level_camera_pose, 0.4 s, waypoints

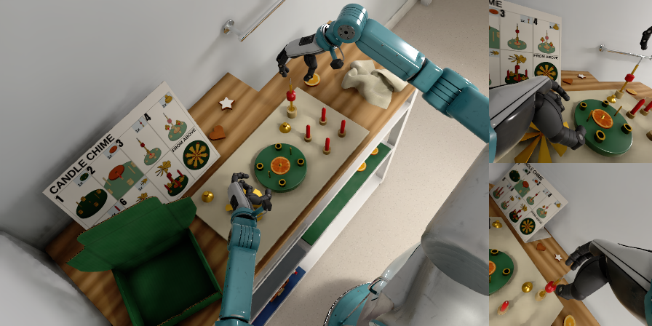R 26 950 755, -12 99 -7, -93 -9 37, 44, tips 15 17 124, 24 76 125, 6 76 125. L -96 1094 501, 51 61 61, 77 0 -64, 40, tips 15 -9 117, 15 -85 118, 6 -43 74. Base. Camera 2027, -11 88 46, 99 12 0
R507737439488599493407491537044t500500500i500500500m500500500 L476773375551561561577500436040t500500500i500500500m500500500 B500500500

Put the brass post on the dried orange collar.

R503736442500600500401500516045t500499500 L476774375551561561577500436041i501501501
